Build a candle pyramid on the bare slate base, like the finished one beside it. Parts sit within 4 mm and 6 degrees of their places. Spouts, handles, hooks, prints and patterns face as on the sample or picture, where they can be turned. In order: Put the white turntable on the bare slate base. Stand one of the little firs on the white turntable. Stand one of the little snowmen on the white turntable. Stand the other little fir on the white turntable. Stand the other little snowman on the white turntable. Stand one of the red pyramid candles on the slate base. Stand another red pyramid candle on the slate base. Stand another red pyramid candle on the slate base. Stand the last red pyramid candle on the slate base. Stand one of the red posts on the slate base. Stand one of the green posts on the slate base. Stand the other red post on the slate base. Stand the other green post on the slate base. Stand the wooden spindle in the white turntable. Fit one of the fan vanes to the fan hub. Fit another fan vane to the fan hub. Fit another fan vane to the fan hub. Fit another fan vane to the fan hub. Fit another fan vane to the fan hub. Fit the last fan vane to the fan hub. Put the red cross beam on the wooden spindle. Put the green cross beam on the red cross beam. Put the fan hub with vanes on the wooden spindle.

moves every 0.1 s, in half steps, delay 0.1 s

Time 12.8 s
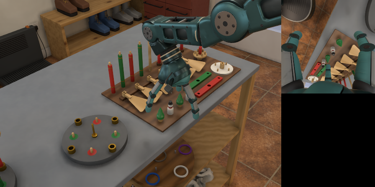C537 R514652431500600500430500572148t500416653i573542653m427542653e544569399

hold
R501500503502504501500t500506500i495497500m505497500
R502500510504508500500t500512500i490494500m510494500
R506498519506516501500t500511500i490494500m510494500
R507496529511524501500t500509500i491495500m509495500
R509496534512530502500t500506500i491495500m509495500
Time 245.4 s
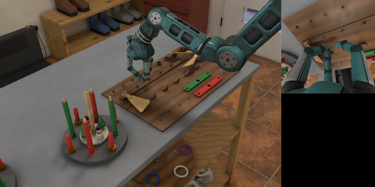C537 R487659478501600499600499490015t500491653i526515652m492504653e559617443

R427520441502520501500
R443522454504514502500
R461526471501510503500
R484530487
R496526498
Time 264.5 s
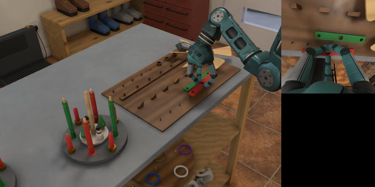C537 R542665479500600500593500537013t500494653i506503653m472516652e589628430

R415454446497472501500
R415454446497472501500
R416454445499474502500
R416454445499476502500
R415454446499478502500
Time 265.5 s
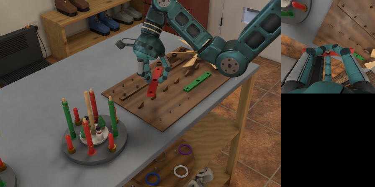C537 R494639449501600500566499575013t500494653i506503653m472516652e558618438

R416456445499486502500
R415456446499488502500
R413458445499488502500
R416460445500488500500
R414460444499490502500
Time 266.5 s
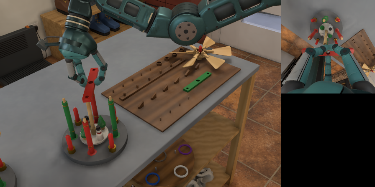C537 R449620420501600500550500586013t500494653i506503653m472516652e521585428

R486516493
hold
R499502502
R499502502
R500502500
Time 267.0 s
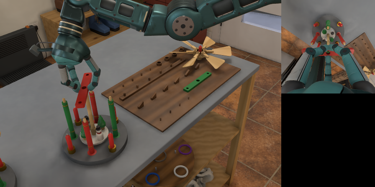C537 R446623418500600500550500587013t500494653i506503653m472516652e519580427

R502502501500498500500
R502500501
hold
hold
R500500500501500503500
R503500499503500506500
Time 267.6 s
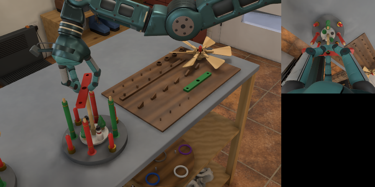C537 R446623418500600500549500587013t500494653i506503653m472516652e519580427

R505502498503500506500
R503504499
R502506501
R500508500
R500510500
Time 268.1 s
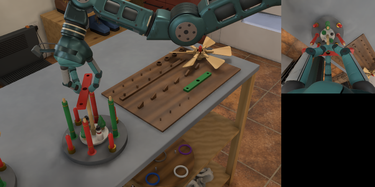C537 R446624418496600502549500587013t500494653i506503653m472516652e520584426

R500512500
R502512501
R502510501
R500510500
R500512500
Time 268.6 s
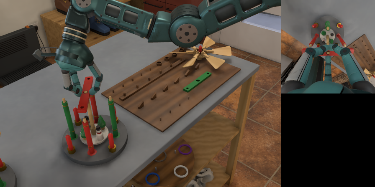C537 R446627418496600502549500587013t500494653i506503653m472516652e521585426

R500512500
R500510500
R500510500
R500512500
R500512500
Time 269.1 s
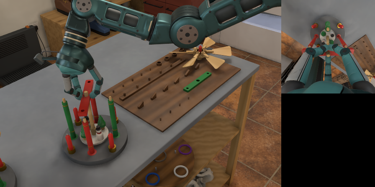C537 R446630418496600502549500587013t500494653i506503653m472516652e521586426

R500512500
R501512498
R503510499
R502510501
R499510502
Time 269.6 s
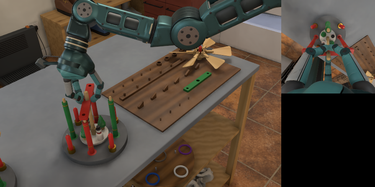C537 R446634418497600502549500587013t500494653i506503653m472516652e522587426

R500512500
R500510500
R500510500
R500506500
hold
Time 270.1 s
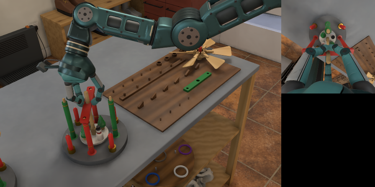C537 R446636418496600502549500587013t500494653i506503653m472516652e522587426

hold
Rt500496499i503502500m494503500
Rt500495499i504502500
hold
Rt500495499i504502500m494504500
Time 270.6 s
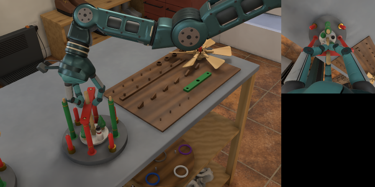C537 R446637418496600502549500587021t500490652i508505653m468519652e522587426

Rt500495499i504502500
Rt500494500i504502500m497502501
Rt500492502i504502500
Ri504502500
Rt500496501i504502500
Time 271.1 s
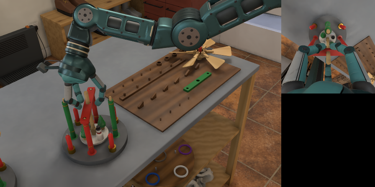C537 R446637418496600502549500587033t500483652i513507653m463522652e522587426

Rt500498500i504502500
Ri504502500
hold
R500498500t500499500m503498500
R500490500m507496500
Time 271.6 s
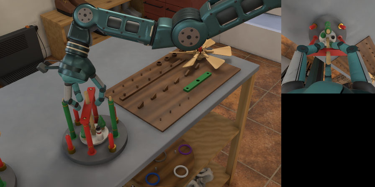C537 R446637418496600502549500587040t500478653i518510653m463522653e522587426

R503482499m511494500
R515486501499500497500m511494500
R527496501m511494500
R531502501498500495500t500502499i498499499m502499499
R531504501498500495500t500506498i493496497m504498498
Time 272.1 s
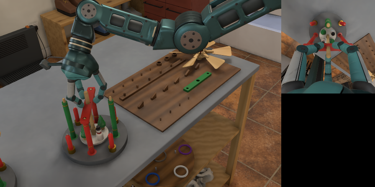C537 R449634418497600501549500587032t500478653i519511653m475514653e524590426

R520508501497500496500t500499500i501500500m504498500
R506514501499500497500t500498501
R500518500t500496501
R500524500500500496500t500496502
R500530500t500495502i504502501
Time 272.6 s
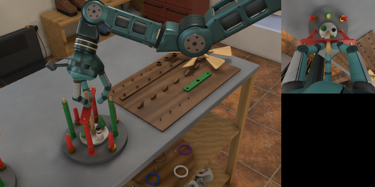C537 R453635418499600500549500587024t500481651i517510651m480511653e526592426

R500532500t500495503
R502534501t500494503i505503502
R502530501t500493503i505503503
R499520502t500492504
R499508502502500496500t500491504i506503504
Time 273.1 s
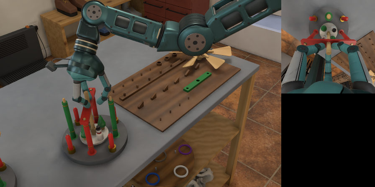C537 R453636418499600499549501587024t500481651i517510651m480511653e525592427

R499500502t500491504i507504504
R497492501t500491503
R498476499
R500456500502500501500t500499500i501501500
R500448500t500505499i497498499
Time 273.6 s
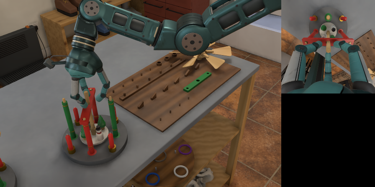C537 R453632418500600500549500587035t500472655i523513654m481511653e525591427

R500452500t500506498i496498498
R500470500
hold
hold
hold
hold
